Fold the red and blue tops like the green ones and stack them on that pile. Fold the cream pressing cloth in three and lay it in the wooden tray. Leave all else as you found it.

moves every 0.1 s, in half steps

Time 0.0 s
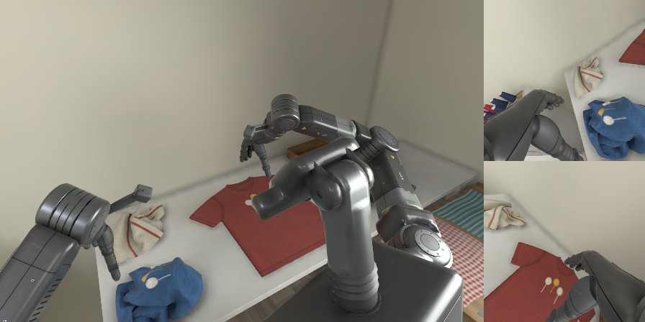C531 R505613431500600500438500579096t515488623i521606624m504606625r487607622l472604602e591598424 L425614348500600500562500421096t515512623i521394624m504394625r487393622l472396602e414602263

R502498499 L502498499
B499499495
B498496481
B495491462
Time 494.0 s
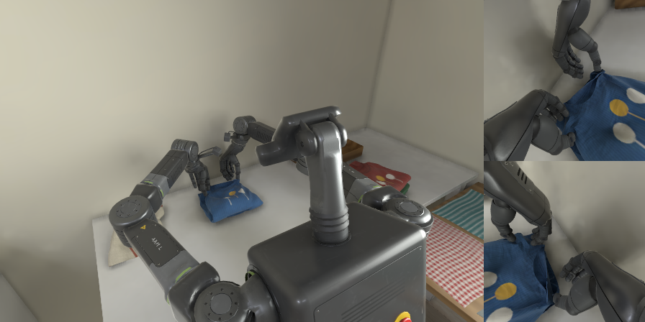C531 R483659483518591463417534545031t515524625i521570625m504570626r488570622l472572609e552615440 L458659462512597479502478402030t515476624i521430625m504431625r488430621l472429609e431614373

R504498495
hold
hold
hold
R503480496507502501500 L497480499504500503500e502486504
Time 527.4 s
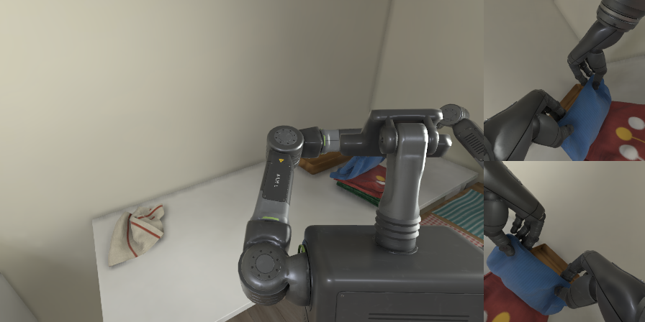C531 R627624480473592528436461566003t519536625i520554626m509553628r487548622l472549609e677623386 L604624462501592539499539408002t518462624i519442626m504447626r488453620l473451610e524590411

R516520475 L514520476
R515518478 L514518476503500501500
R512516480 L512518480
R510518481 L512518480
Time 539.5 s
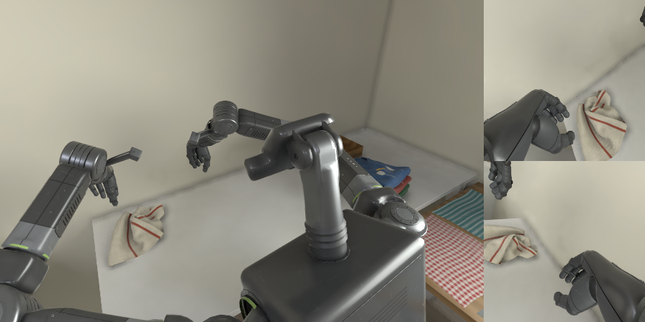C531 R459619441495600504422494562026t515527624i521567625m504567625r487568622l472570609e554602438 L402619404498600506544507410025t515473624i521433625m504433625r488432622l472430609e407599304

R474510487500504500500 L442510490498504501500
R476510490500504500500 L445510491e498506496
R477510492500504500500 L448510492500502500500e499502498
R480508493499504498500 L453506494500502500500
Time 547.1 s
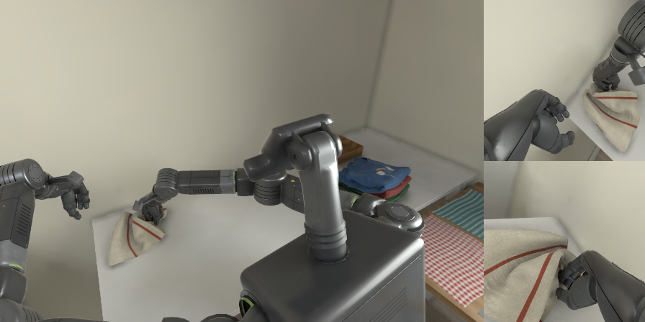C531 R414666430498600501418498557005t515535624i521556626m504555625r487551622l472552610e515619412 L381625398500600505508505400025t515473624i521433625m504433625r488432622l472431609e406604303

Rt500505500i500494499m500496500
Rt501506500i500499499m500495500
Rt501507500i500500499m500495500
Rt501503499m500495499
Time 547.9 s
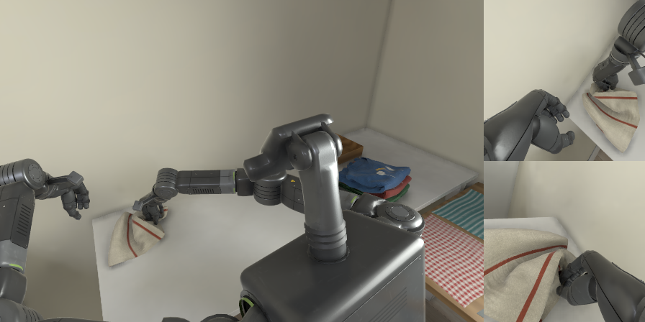C531 R414666430498600501418498557000t514539625i521553626m504552625r487547622l472549609e515619412 L381625398500600505508505400025t515473624i521433625m504433625r488432622l472431609e406604303

hold
R504504500i497479490
Rt506537480
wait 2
R505496502
R508486502
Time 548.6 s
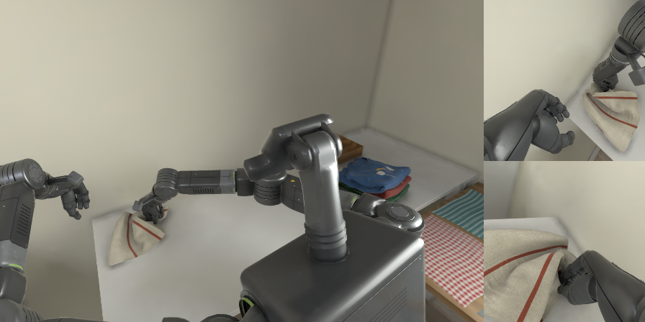C531 R414666430498600501418498557000t513541624i521553626m503551625r487547622l472549609e515618412 L381624398500600505508505400025t515473624i521433625m504433625r488432622l472431609e406604303

R510476506
R512468505
R514466504
R515466506500502500500
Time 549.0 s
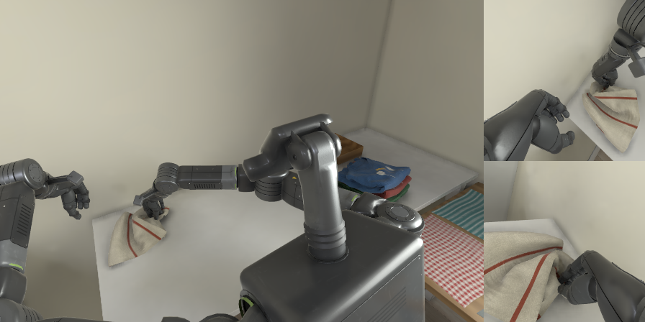C531 R416661431499600501418498557000t513542624i521552626m503551625r487547622l472549609e517616414 L381624398500600505508505400025t515473624i521433625m504433625r488432622l472431609e406604303

R518468508
R522470511500504500500
R528470514500504500500
R532470517500504500500
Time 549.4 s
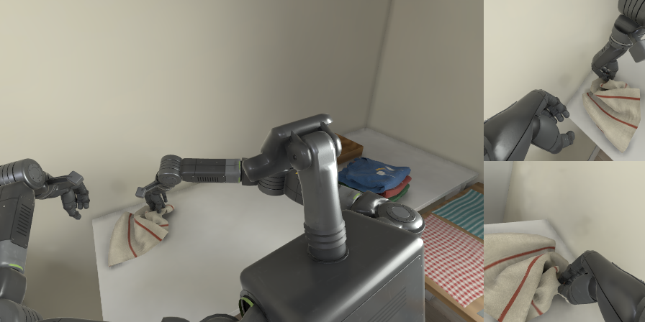C531 R420656434499600501419498559000t513542624i521552626m503551625r487547622l472549609e520613418 L381624398500600505508505400025t515473624i521433625m504433625r488432622l472431609e406604303

R535472518500504500500
R536476517
R539480517500504500500e528488526
R539482517e527488524
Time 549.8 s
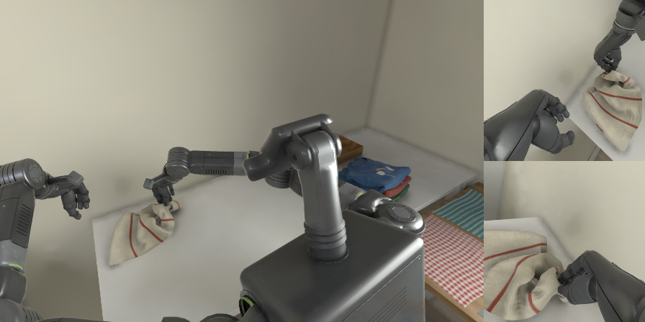C531 R426651437499600502420498561000t513542624i521552626m503551625r487547622l472549609e526611423 L381625398500600505508505400025t515473624i521433625m504433625r488432622l472431609e406604303

R536486517500504500500e525492521
R534490516e521498518
R531494515e523500517
R528494514499502498500
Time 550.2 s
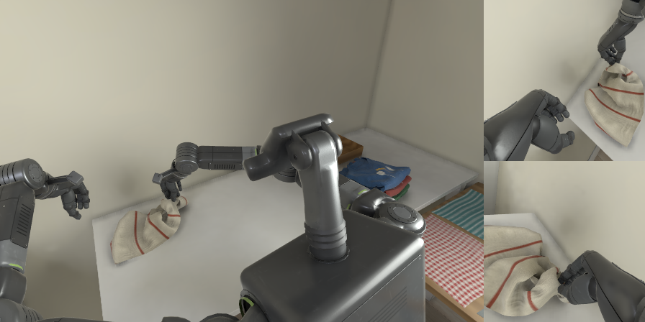C531 R431649440499600502422498562000t513542624i521552626m503551625r487547622l472549609e532610428 L381624398500600505508505400025t515473624i521433625m504433625r488432622l472431609e406604303

R520496507
hold
hold
hold
hold
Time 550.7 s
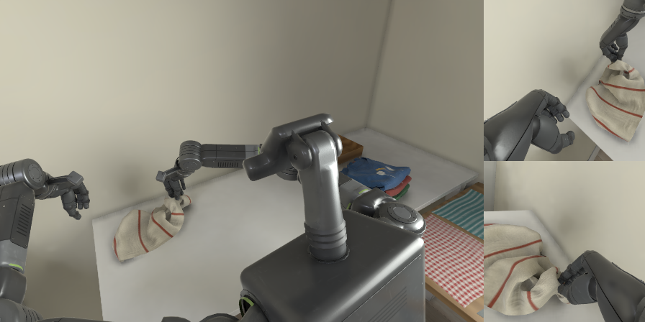C531 R434649441500600501422499563000t513542624i521552626m503551625r487547622l472549609e533610429 L381625398500600505508505400025t515473624i521433625m504433625r488432622l472431609e406604303

hold
hold
R500498500
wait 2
R504498500499500503500
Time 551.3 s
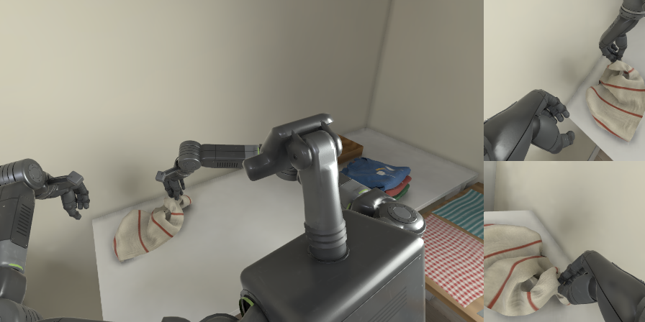C531 R434649442500600501422499563000t513542624i521552626m503551625r487547622l472549609e533610429 L381625398500600505508505400025t515473624i521433625m504433625r488432622l472431609e406604303

hold
hold
R502496499
R507498501
R522500502 L505498502
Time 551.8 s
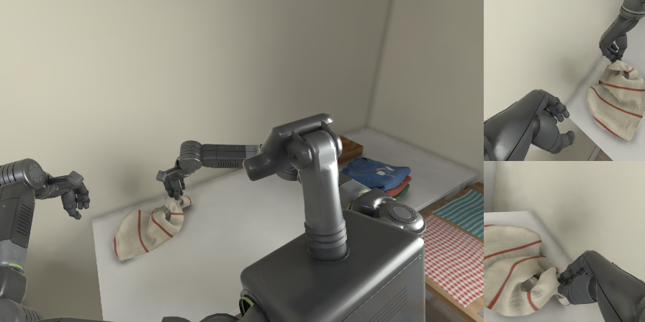C531 R434649442499600501422498563000t513542624i521552626m503551625r487547622l472549609e534610429 L381625398500600505508505400025t515473624i521433625m504433625r488432622l472431609e406604303

R537504505 L508496502500498500500
R543504508500498500500 L511496503500496500500
R545504507 L511496503500496500500
R549504506 L509498504500494500500
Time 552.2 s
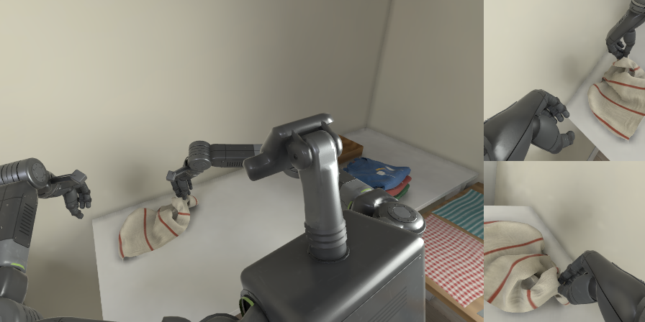C531 R441650443499600501421498562000t513542624i521552626m503551625r487547622l472549609e541611434 L382624398500600505510505401025t515473624i521433625m504433625r488432622l472431609e406604303

R552506504500498500500 L509498504
R556508503 L512496505501494502500
R561508503500496500500e556504524 L515496506501494502500
R564508501e560504522 L516496505500494500500
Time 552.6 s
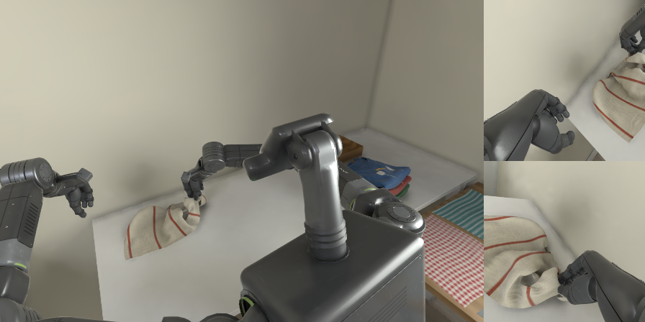C531 R450652444498600501421498561000t513542624i521552626m503551625r487547622l472549609e551613439 L384624399499600505513505401025t515473624i521433625m504433625r488432622l472431609e406604303

R568508500498498501500e566506521 L517498507500494500500
R573510497498498501500e567510518 L518496508500494500500
R577512495e570510516 L521498509500492500500
R580514493500496500500 L522496511500492500500
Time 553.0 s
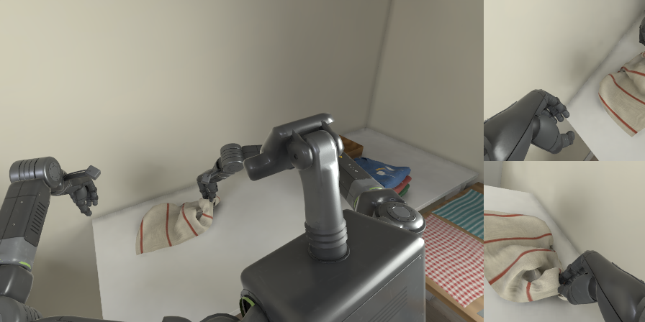C531 R465655444498600501420498560000t513542624i521552626m503551625r487547622l472549609e565614442 L387625401499600505518505402025t515473624i521433625m504433625r488432622l472431609e406604303

R581514490 L524498510500492500500
R579512487 L525498512500494500500
R577510483499498498500 L525498512500494500500
R578508480 L526496513500492500500
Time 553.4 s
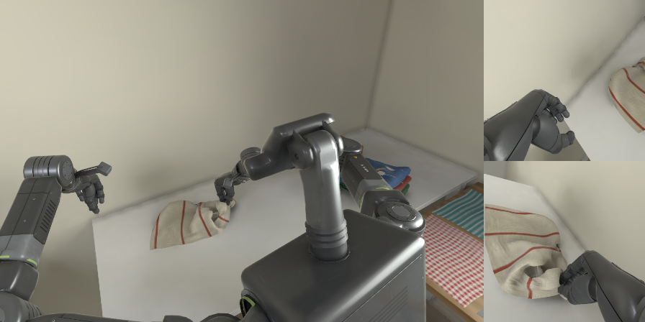C531 R480657441498600501419497558000t513542624i521552626m503551625r487547622l472549609e579616444 L391625404499600505522505403025t515473624i521433625m504433625r488432622l472431609e406603304

R576508481500498500500 L526496511500492500500
R572506481500498500500e568500495 L527498513500494500500
R566504480 L525498512500494500500
R561502478 L525498512500494500500e502490512
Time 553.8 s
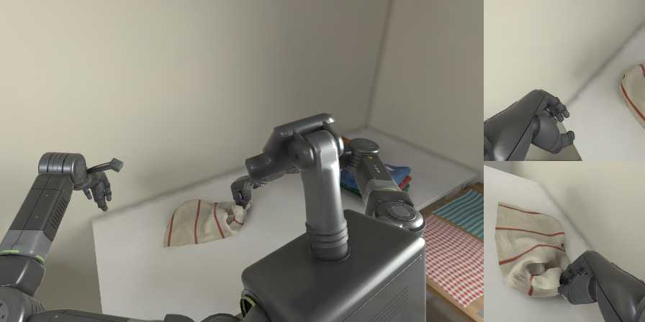C531 R494659438498600501418497557000t513542624i521552626m503551625r487547622l472549609e593616443 L396625406499600505527505404025t515473624i521433625m504433625r488432622l472431609e407602306

R557502478 L524498510e503486510
R552502479 L521496509501496502500e502494508
R549500480 L521496509501496502500e501498511
R544502481 L520498507500496500500e501498515
